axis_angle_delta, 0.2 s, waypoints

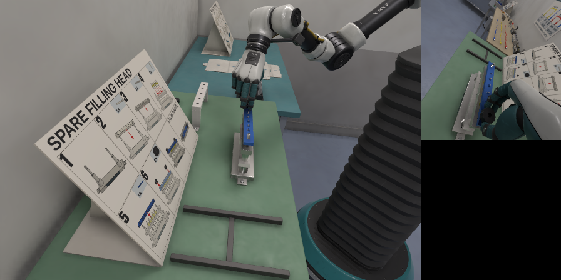R 561 -331 136, 1 -1 -100, 85 52 0, 23, tips 14 27 124, 24 65 125, 6 65 125, -10 40 61, -21 39 55. Base. Camera 1064 104 470, -52 -62 -59, -79 61 6

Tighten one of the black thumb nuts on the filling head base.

position: 0.1 0.1 0.0; rotation: 0.02 -0.01 -1.00 29.7; gripper: 0.8; thumb: 0.2 1.4 -0.4; index: -0.1 -0.7 -0.1; middle: 0.0 -0.7 -0.3; ring: 0.0 0.1 -0.3; little: 0.0 0.0 -0.1
base: 0.0 0.0 0.0
